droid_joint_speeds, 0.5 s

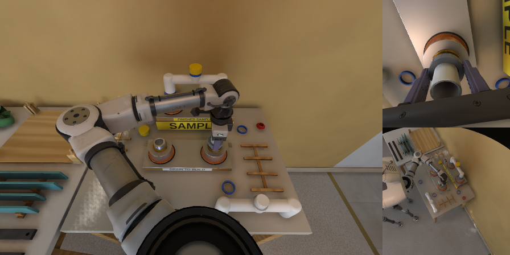R joints -56 93 88 124 -94 -90 18, 636 -41 911, 0 0 -100, 100 6 0, 57. Torso joints 631. Base. Camera 248 9 1420, 66 8 -75, 11 -99 0

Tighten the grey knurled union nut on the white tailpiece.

[-0.01, -0.07, -0.05, 0.00, 0.03, -0.06, 2.25, 0.53, -0.004, 0.000, 0.000, 0.000]
